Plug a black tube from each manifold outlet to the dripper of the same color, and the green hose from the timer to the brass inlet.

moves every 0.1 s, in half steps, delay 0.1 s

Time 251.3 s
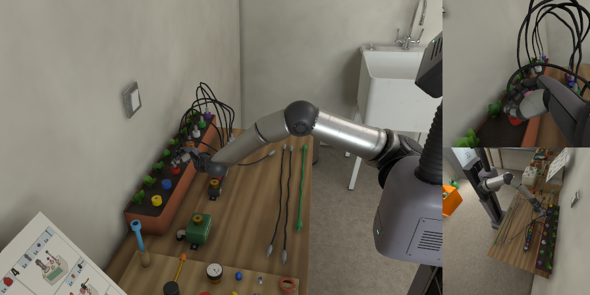C534 R456662482416550520522498598022t512522605i520556605m505557605r492533555e548601434

R490476495479514426500t500501500
R495482496480512437500i500499500
R501492497486506457500
hold
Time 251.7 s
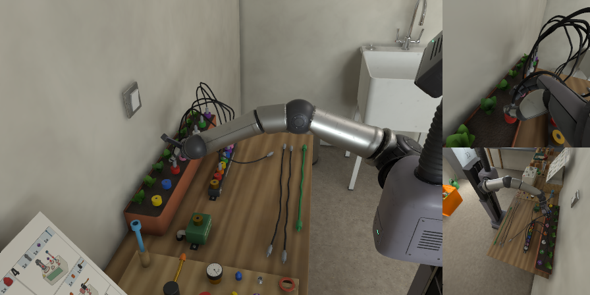C534 R456660481440578518528500596021t512522605i520556605m505556605r492533555e548607441

hold
hold
R502496499500500500500
hold
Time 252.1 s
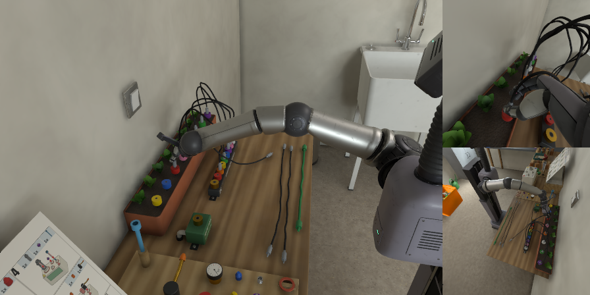C534 R456660481442580517528500596021t512522605i520556605m505556605r492533555e547608441

hold
Rt500505500i500496500m500496500
R503496498t500506500i500495500m500495500
Rt500506500i500495500m500495500
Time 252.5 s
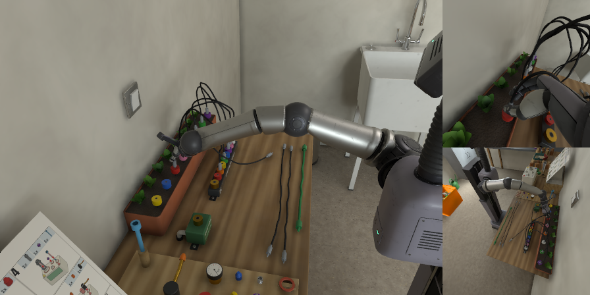C534 R456660481442580517528500596014t512526605i520553606m505553605r492533555e547607441

Rt500506500i500494500m500495500
Rt500506500i500494500m500495500
Rt500506500i500494500m500495500
Rt500506500i500494500m500495500
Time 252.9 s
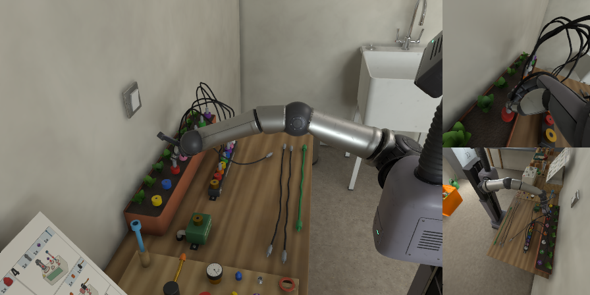C534 R456660481442580517528500596002t513532605i520546606m505548606r492533555e548607441

Rt500507499i500494499m500499500
Rt500508499i500492498m500500499
R502500499t500509497i499495498m500496498
Rt500512496i497494498m500494498r500500498
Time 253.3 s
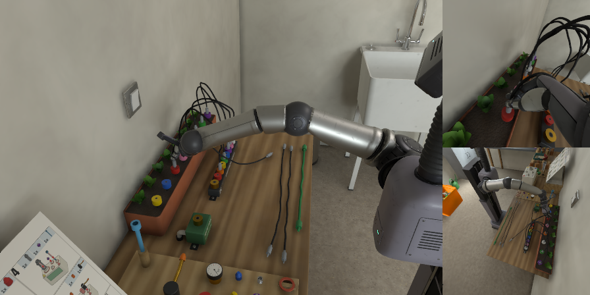C534 R456660481442580517528500596000t513533606i522544606m505546605r492533555e548607441

Rt500513496i497492497m500493498
Rt500515496r500500497
Rt501516496m499494498
R499502498t500518494i497492497m499493497r500500498
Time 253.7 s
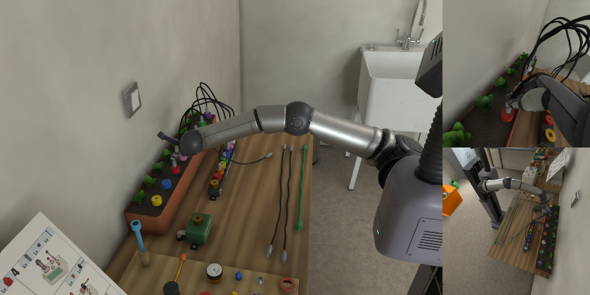C534 R456660481442580517528500596000t514532606i522543606m506545606r492533552e548607441

R499510498t500520494i496491497m499492497r500500498
R499516498t500521493i496490496m499491496r500500498
R499524498t501523492i496489496m498490495r500500498
R498528497r500501498
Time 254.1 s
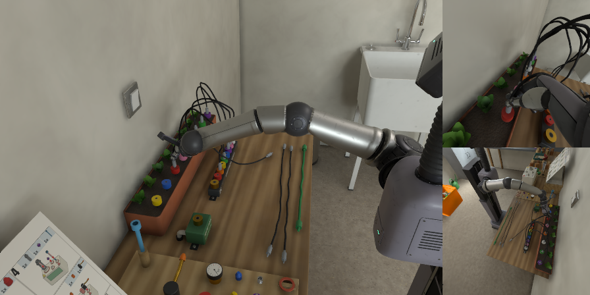C534 R456660481442579517528500596000t514534606i522544606m506546607r492533550e547608441

Rr500501498
Rt500519494i496489496m500490496
Rt499514496i497491497m501493497r500501499
Rr500501501
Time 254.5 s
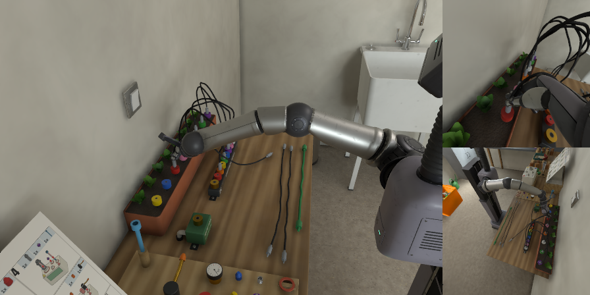C534 R457661481441579518529500596000t515534606i523544606m505545606r492535548e547608441

Rr500500502
hold
hold
hold
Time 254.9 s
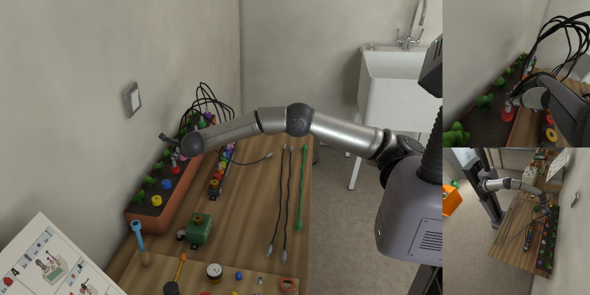C534 R457661481441579518529500596000t516534606i523544606m505545606r492535550e547608441

hold
hold
R495528496
R496534493
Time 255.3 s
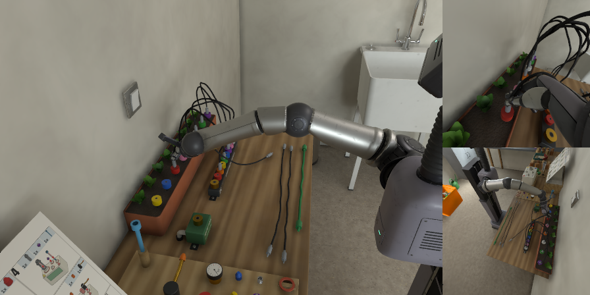C534 R457661481441579518529500596000t516534606i523544606m505545606r492535550e547608441

R495538491
R493542492
R492542495
hold
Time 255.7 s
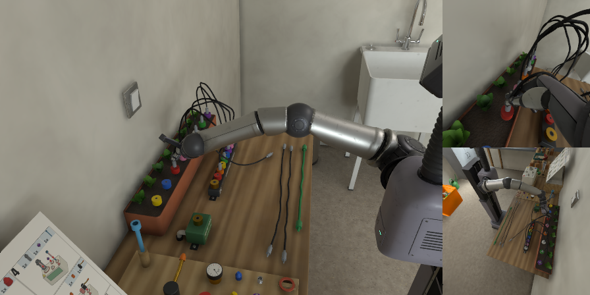C534 R457661481441578518529499596000t516534606i523544606m506546606r492535550e547608441

R493530497
R493522497
R493520497
hold
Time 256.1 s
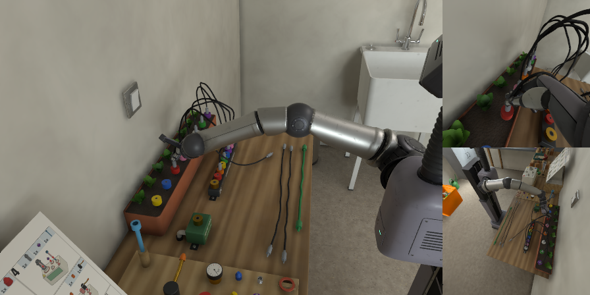C534 R457661481441579518529499596000t516534606i523544606m506546606r492535550e547608441

Ri495492497r500500501
hold
hold
R495528496
R495534496
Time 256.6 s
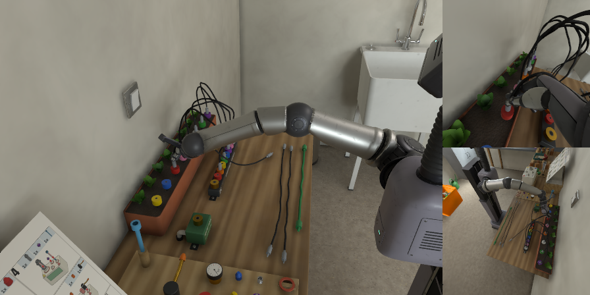C534 R457661481441579518529499596000t515534606i522544606m506546607r492535551e547608441

R495538496
R492544495
hold
R491538496
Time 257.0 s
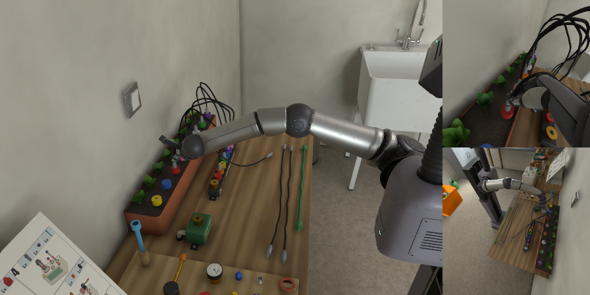C534 R457662480441579518529499596000t515534606i522544606m506546606r492535551e547609441

R490538499
hold
R493536500
R495536499
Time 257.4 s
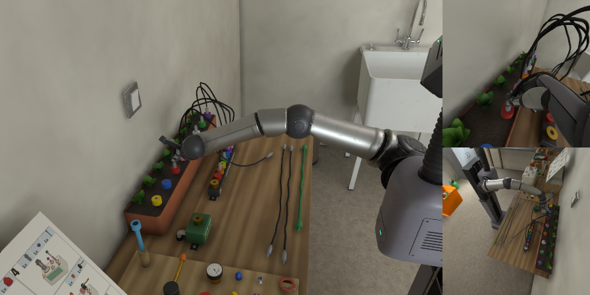C534 R457662480441579519529499596000t515534606i522544606m506546606r492535551e547609441

hold
R493534497
R493526497
R495518499
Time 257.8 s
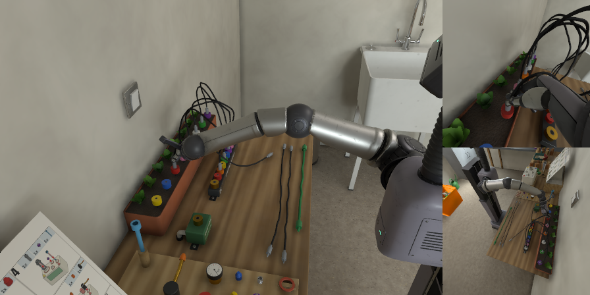C534 R457662480441579518529499596000t515534606i522544606m506546606r492535551e547609441

R495516499
R495516499
hold
hold
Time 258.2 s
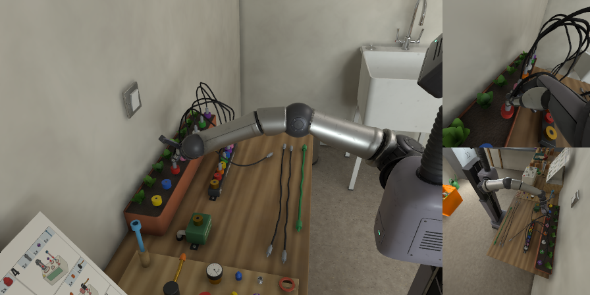C534 R457662480442579518528499596000t515534606i522544606m506546607r492535551e547608441

R499506498t499512496i497493497m499493497
R503498498t498502498i498500499m500500498r500499502
R506496499t498492499i499509500m500507498r500499504
R508492498t498488499i499512500m500509499r500499504
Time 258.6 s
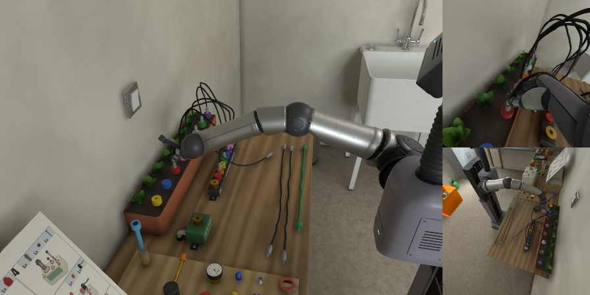C534 R457662480442580517528500596000t514534606i521545606m505547606r492534552e548606441

R514486496t499488499i499511499m500509500r500500503
R517476494502500503500t500493499m500504500
R525480492506498513500i499503499e519446486
R533486489509496527500
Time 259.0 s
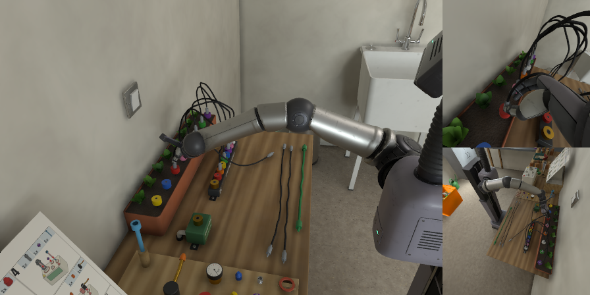C534 R459660480442579517528500596021t513522604i520557605m505556605r492534556e550602441

R544490485516492542500
R557492486521490553500i500499500
R571494494523486554500e521450424
R582498504524480551500e521464454
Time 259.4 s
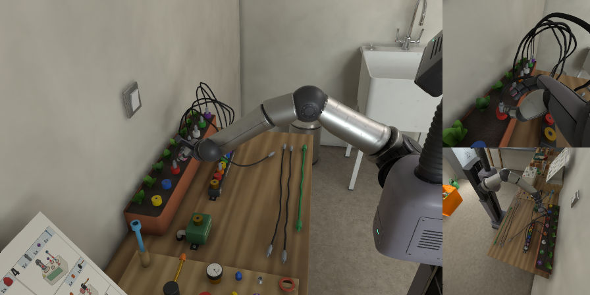C534 R465657478424561522524496597022t513522604i520557605m505556605r492534556e554591430

R595500522526470536500e523468500
R604504540529460520500e527470537
R608506554528456499500
R607510564526456482500
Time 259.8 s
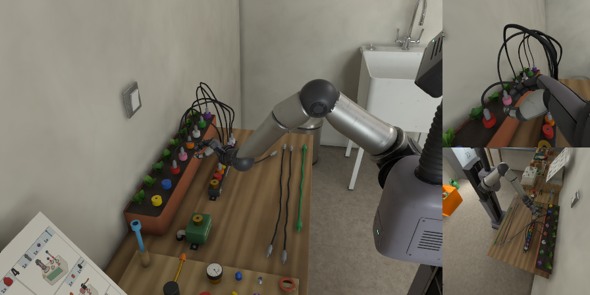C534 R480657483411543516510483598021t513522604i520557605m505556605r492534556e558585433

R602510571523458469500
R599510573523462460500
R598510576521464454500
R595510576519466451500e556474553
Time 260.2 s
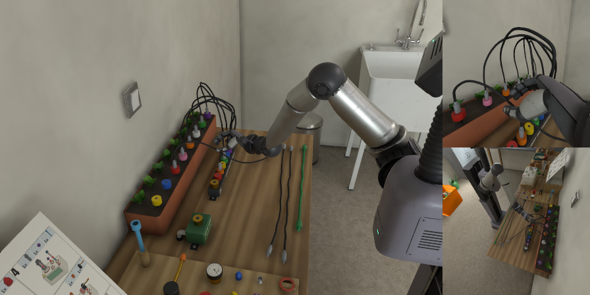C534 R497659495417556502483470594021t513522604i520557605m505556605r492534556e567580445

R596510577518468449500e557478547
R595512576517470447500
R595514576517472447500
R593516577516474446500
